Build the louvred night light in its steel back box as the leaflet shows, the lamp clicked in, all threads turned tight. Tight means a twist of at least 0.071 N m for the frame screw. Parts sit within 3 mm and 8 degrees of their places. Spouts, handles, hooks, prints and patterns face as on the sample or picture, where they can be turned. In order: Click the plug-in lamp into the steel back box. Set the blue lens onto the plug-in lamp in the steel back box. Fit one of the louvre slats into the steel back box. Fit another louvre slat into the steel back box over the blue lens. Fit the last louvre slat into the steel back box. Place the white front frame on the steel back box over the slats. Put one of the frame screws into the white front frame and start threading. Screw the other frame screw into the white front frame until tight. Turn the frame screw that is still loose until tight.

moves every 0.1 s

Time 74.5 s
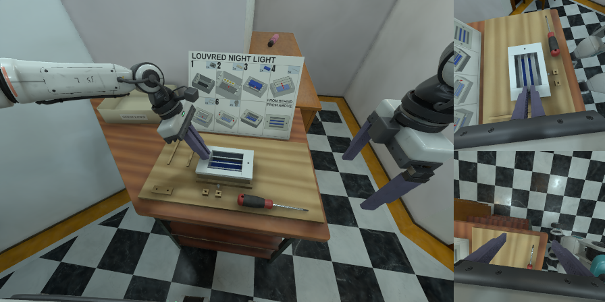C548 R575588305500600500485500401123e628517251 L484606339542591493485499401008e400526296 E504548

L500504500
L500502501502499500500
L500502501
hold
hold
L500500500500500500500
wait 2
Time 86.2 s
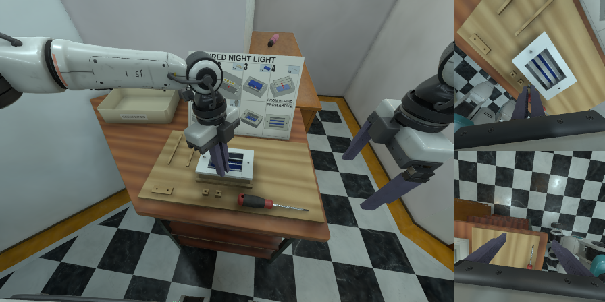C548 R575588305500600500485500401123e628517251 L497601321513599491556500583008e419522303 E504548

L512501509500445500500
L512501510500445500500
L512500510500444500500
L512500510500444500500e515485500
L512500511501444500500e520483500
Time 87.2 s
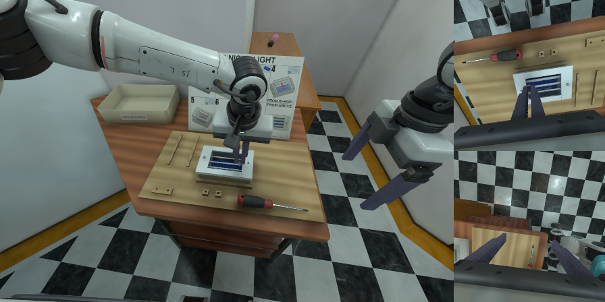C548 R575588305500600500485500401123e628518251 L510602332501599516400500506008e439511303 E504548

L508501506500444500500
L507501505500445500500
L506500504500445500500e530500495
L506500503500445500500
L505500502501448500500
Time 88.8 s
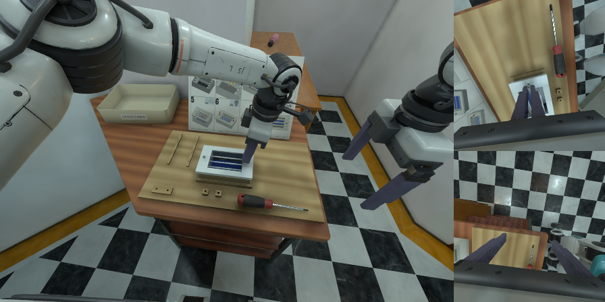C548 R575587305500600500485500401123e628517251 L514604334484599504474500404008e460514300 E504548

L500505500
L500505500
L500505500
L500504500
L500502500
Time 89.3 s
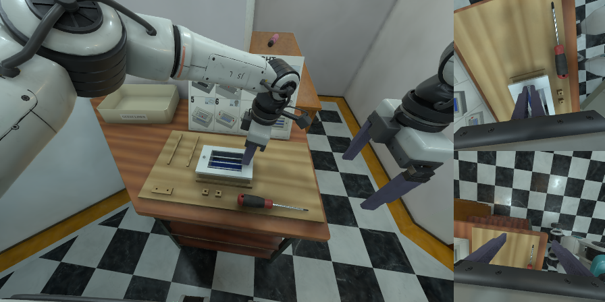C548 R575587305500600500485500401123e628517251 L514606335485599504474500404008e461515301 E504548

hold
hold
L500500500
hold
hold
hold
L500500500500500500510
L500500500500500500506
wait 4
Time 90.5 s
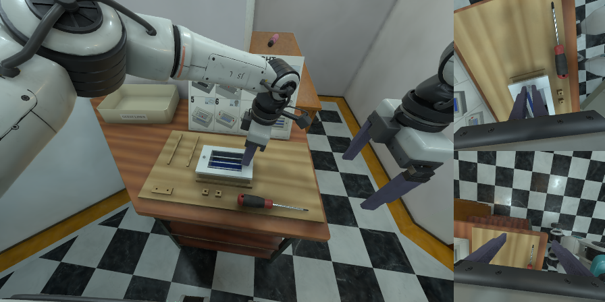C548 R575587305500600500485500401123e628517251 L514606335485599504474500404014e461515301 E504548

L501501500500495498500
L503502499499484494500
L504502498498476491500
L504501498499473489500
L504500499500476491500
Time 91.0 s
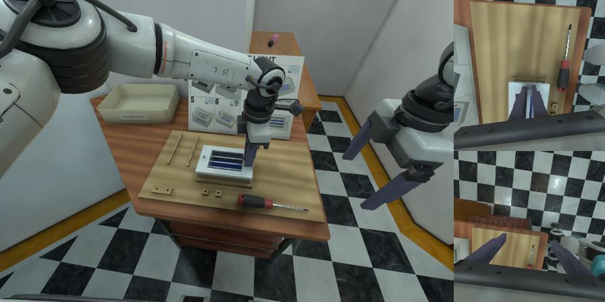C548 R575587305500600500485500401123e628517251 L516607334498600500510500400014e455514302 E504548

L502499500500487496500
L501500500500497499500
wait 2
L500500500500500500487
L500500500500502500500
L500500500500508500500
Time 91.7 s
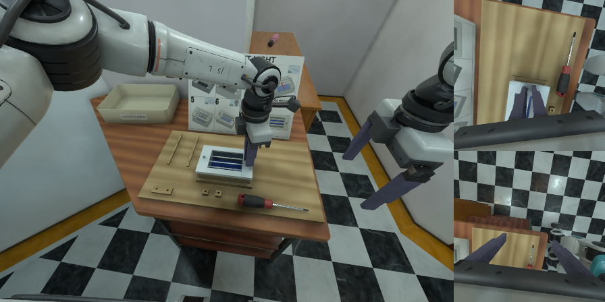C548 R575587305500600500485500401123e628517251 L516607334500600500515500401014e453514302 E504548

L500500500500517500500
L500500500500533500500
L500500500500548500500
L500500500500555500500
L500500500500556500500
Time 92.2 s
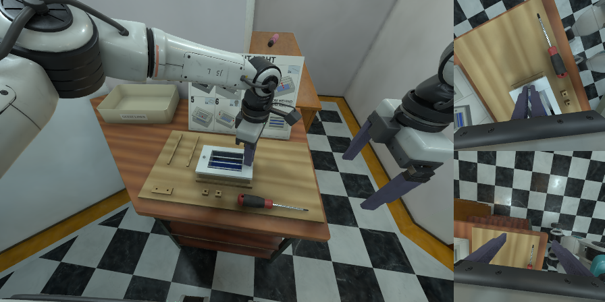C548 R575587305500600500485500401123e628517251 L516607334500600500449500414008e451517303 E504548

L500500500500556499500
L500500500500557499500
L500500500500557500500
L500500500500556500500
L500500500500556500500
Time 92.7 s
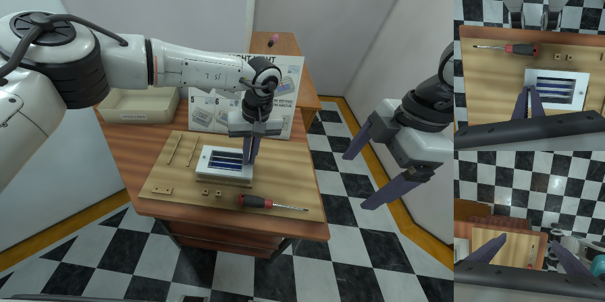C548 R575587305500600500485500401123e628517251 L516607334500600500400500504008e450522305 E504548

L499500500500557500500
L499500500500557499500
L499500500500556500500e498501500
L500500500500556500500
L500500500500557500500
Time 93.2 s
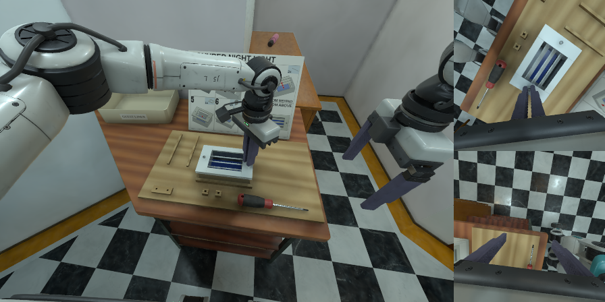C548 R575587305500600500485500401123e628517251 L516607334500600500456500590008e448524305 E504548

L499500500500557500500
L499500500500556500500
L499500500500556500500
L500500500500557500500
L500500500500557500500
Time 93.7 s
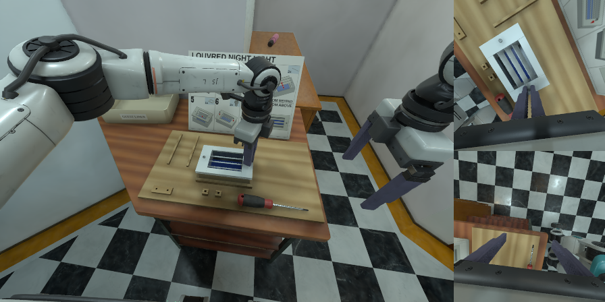C548 R575587305500600500485500401123e628517251 L516607334500600500558500581008e448527306 E504548

L500500500500556500500
L499500500500556500500
L499500500501557500500
L500500500500557500500
L500500500500556500500e500500500
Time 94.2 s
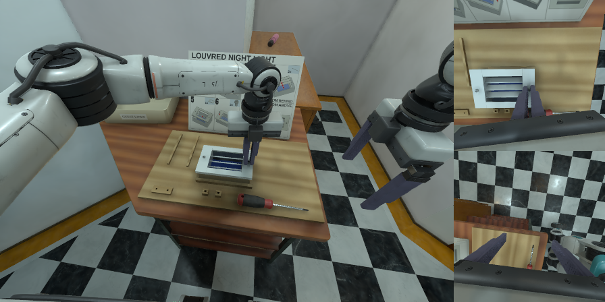C548 R575587305500600500485500401123e628517251 L516607334500600500599500488008e447530306 E504548

L500500500500556500500
L500500500500554500500
L500500500500540500500
L500500500500524500500
L500500500500511500500
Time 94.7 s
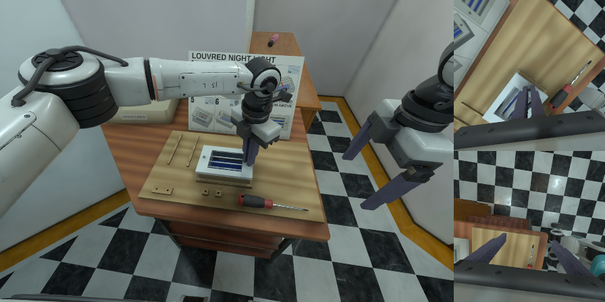C548 R575588305500600500485500401123e628517251 L516607334500600500559500419008e447531306 E504548

hold
hold
L500500500500499500510
L500500500500498500506
L500500500500493500500
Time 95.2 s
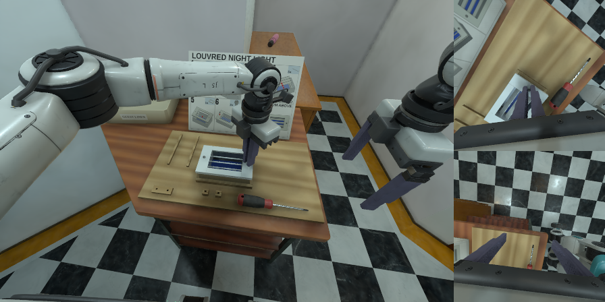C548 R575588305500600500485500401123e628517251 L516607334500600500558500419017e447531306 E504548

L500500500500484500500
L500500500500467500500
L500500500500452500500
L500500500500445500500
L500500500500444500500
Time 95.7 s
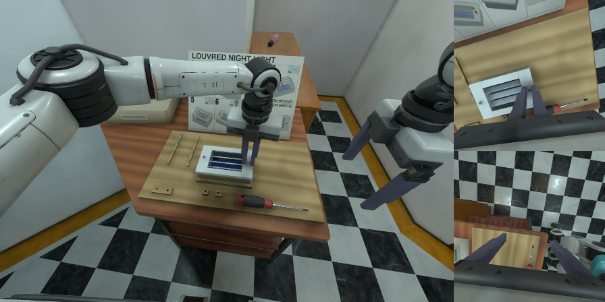C548 R575588305500600500485500401123e628517251 L516607334500600500599500483014e447530306 E504548

L500500500500444500500e500494499
L500500500500444500500
L500499500500444500500
L500500500500444500500
L500500500500444500500
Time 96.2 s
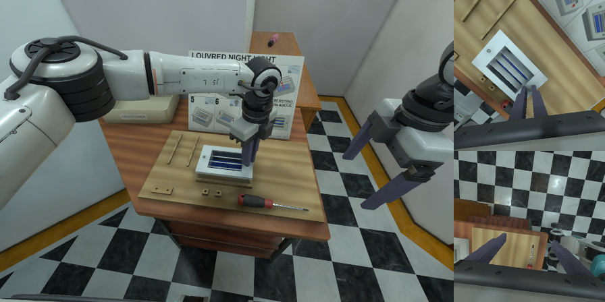C548 R575587305500600500485500401123e628517251 L516607334499600500563500578014e448528306 E504548

L500500500500444500500
L500500500500444500500
L500500500500444500500
L500500500500444500500e501493499
L500500500500444500500
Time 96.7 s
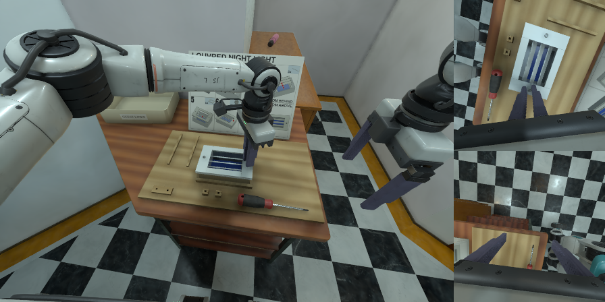C548 R575588305500600500485500401123e628518251 L516607334500600500462500592014e448526306 E504548

L500500500500444500500
L500500500500444500500
L500500500500444500500
L500500499500444500500
L500500500500444500500e503490498
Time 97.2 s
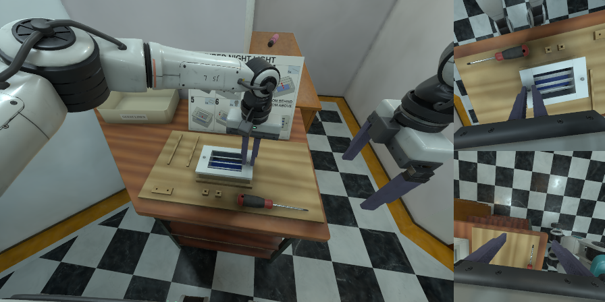C548 R575588305500600500485500401123e628517251 L516607334500600500401500511014e449523305 E504548

L500500500500444500500
L501500500500443500500
L500500500500444501500
L500500500500444501500
L500499500500444500500
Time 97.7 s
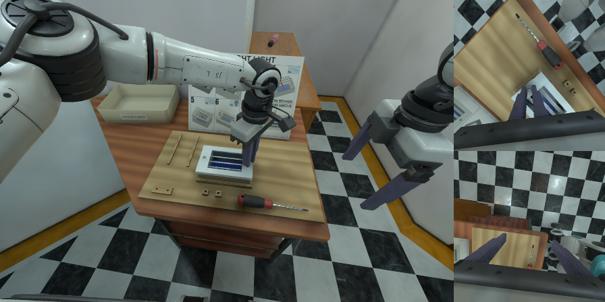C548 R575588305500600500485500401123e628517251 L516607334500600500442500418014e451518304 E504548

L500500500500444500500
L500500500500447500500
L500500500500460500500
L500500500500476500500
L500500500500489500500
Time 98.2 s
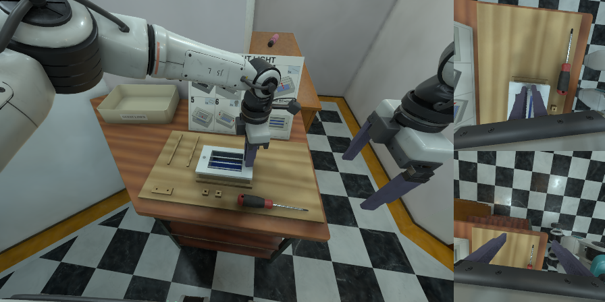C548 R575588305500600500485500401123e628518251 L516607334500600500512500401014e452515303 E504548

hold
hold
L500500500500501500486
L500500500500503500500
L500500500500508500500
L500500500500516500500
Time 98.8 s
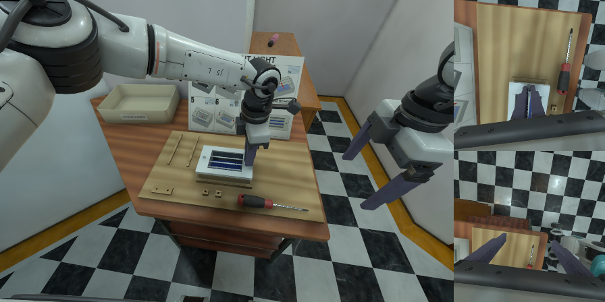C548 R575588305500600500485500401123e628517251 L516607334500600500507500400008e452515303 E504548

L500500500500533500500
L500500500500548500500
L500500500500555500500
L500500500500556500500
L500500500500556500500
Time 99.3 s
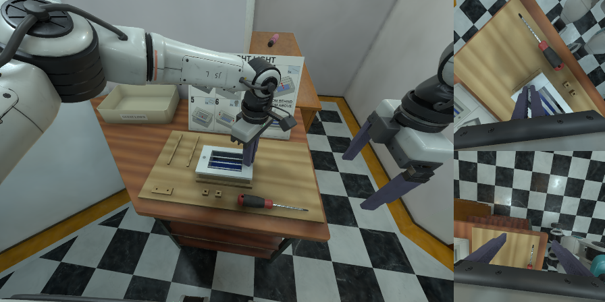C548 R575588305500600500485500401123e628517251 L516607334500600500429500430008e450519304 E504548

L500500500500556500500
L500500500500557500500
L500500500500557500500
L500500500500556500500
L499500500500556500500e500503501
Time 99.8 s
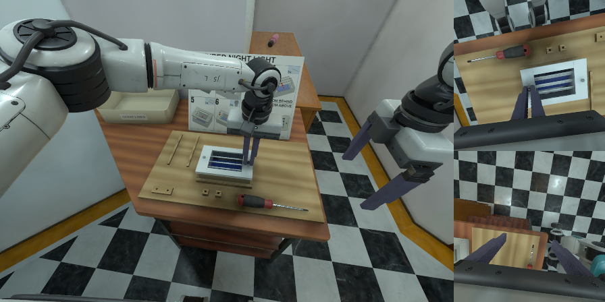C548 R575588305500600500485500401123e628517251 L516607334500600500404500529008e449523305 E504548

L499500500500556500500
L499500500500556500500
L500500500500556500500
L500500500500556500500
L499500500500556500500
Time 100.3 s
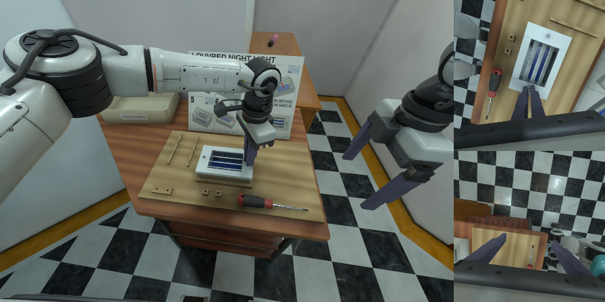C548 R575588305500600500485500401123e628517251 L516607334500600500479500598008e448526306 E504548

L499500500500557500500
L499500500500557500500
L499500500500556500500
L500500500500556500500
L500500500501556500500
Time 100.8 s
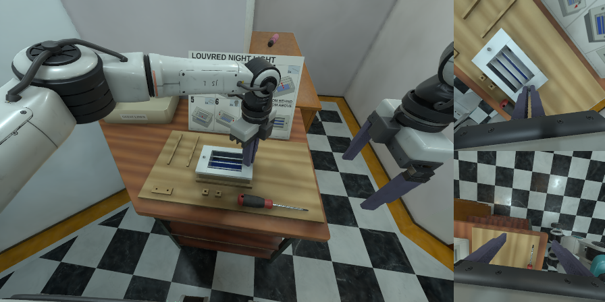C548 R575588305500600500485500401123e628517251 L516607334500600500576500565008e447529306 E504548

L500500500501556500500
L499500500500556500500e499500500
L499500500500557500500
L500500500500557500500
L500500500500556500500
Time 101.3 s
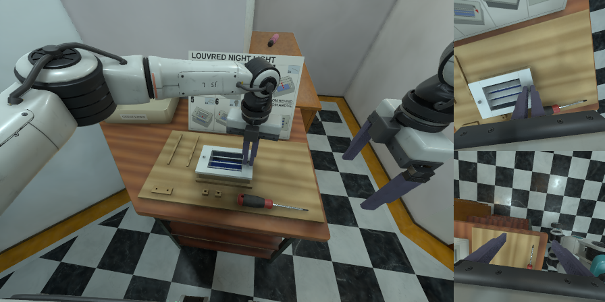C548 R575588305500600500485500401123e628517251 L516607334500600500593500465008e447530306 E504548

L500500500500553500500
L500500500500540500500
L500500500500524500500
L500500500500511500500
hold
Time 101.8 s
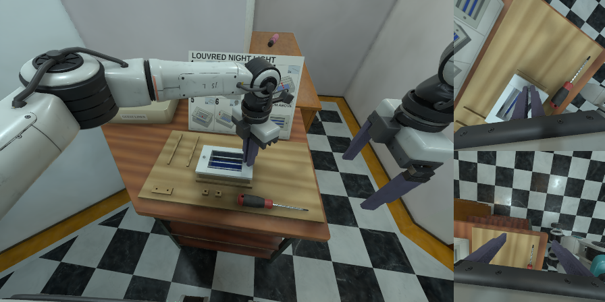C548 R575587305500600500485500401123e628517251 L516607334500600500555500416008e447531306 E504548

hold
L500500500500499500510
L500500500500498500506
L500500500500492500500
L500500500500483500500
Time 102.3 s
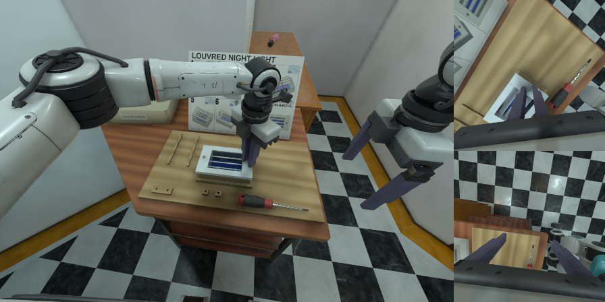C548 R575587305500600500485500401123e628517251 L516607334500600500562500421014e447531306 E504548

L500500500500467500500
L500500500500452500500
L500500500500445500500
L500500500500444500500e500493499
L500500499500444500500
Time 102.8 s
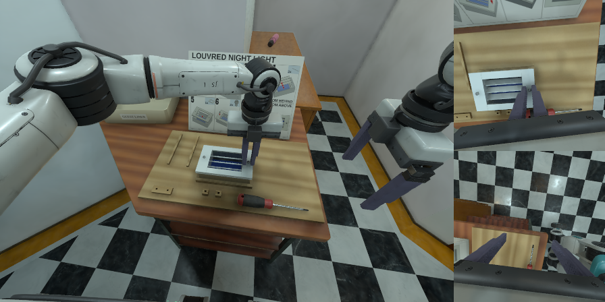C548 R575587305500600500485500401123e628517251 L516607334500600501600500503014e447529306 E504548

L500499500500444500500
L500500500500444500500
L500500500500443500500
L500500500500443499500
L500500500500444499500
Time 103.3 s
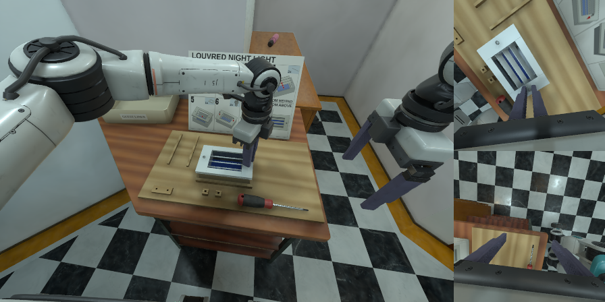C548 R575587305500600500485500401123e628517251 L516607334500600500545500589014e447528306 E504548

L500500500500444500500
L500500500500444500500
L500500500500444500500e502493499
L500500500500444500500
L501500500500444500500
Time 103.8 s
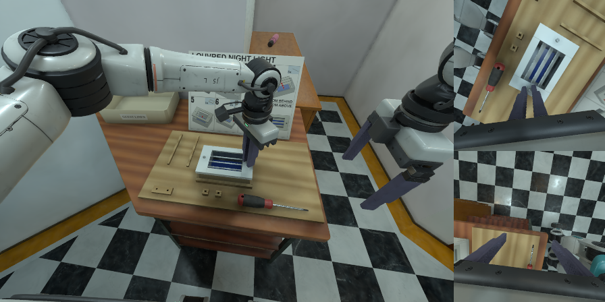C548 R575588305500600500485500401123e628517251 L516607334500600500444500583014e448525306 E504548

L500500500500443500500
L500500500500443500500
L500500500500444500500
L500500500500444500500
L500499500500444500500e503491498
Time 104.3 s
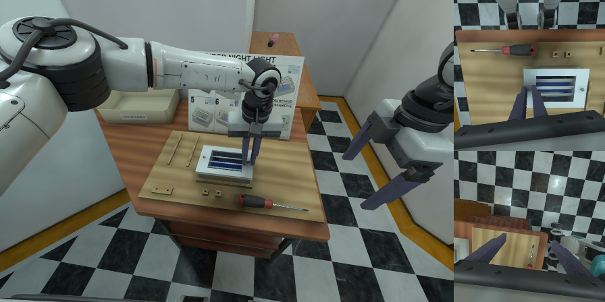C548 R575588305500600500485500401123e628517251 L516607334500600500400500490014e449522305 E504548

L500500500500444500500
L500500500500444500500
L500500500500444500500
L500500500500443500500
L500500500500443500500
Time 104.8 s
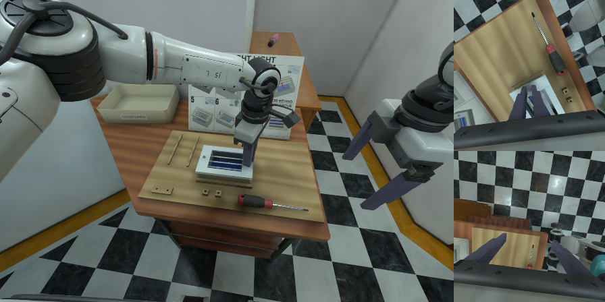C548 R575588305500600500485500401123e628517251 L516607334500600500461500408014e451518304 E504548

L500500500500447500500
L500500500500461500500
L500500500500476500500
L500500500500489500500
hold
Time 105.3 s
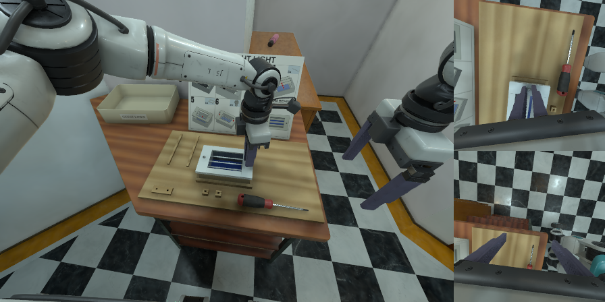C548 R575588305500600500485500401123e628517251 L516607334500600500513500401014e452515303 E504548

hold
L500500499499501500486
L500500499499502500500
L500500500500508500500
L500500500500517500500
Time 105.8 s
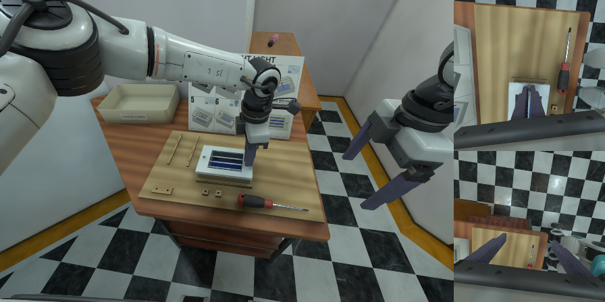C548 R575588305500600500485500401123e628517251 L516607334500600500503500400008e452516303 E504548

L500500500500533500500
L500500500500548500500e498504501
L500500500500555500500
L500500500500556500500
L500500500500556500500
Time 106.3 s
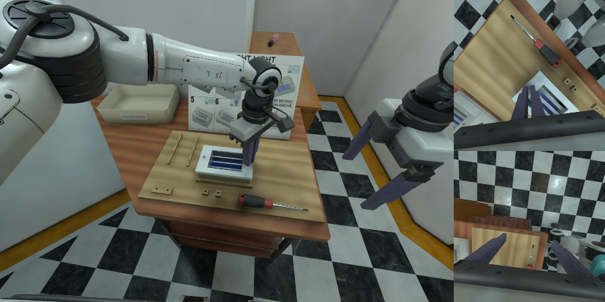C548 R575587305500600500485500401123e628517251 L516607334500600500422499438008e451519304 E504548

L500500500500556500500
L500500500500556500500
L500500500500556500500
L500500500500556500500
L499500500500557500500
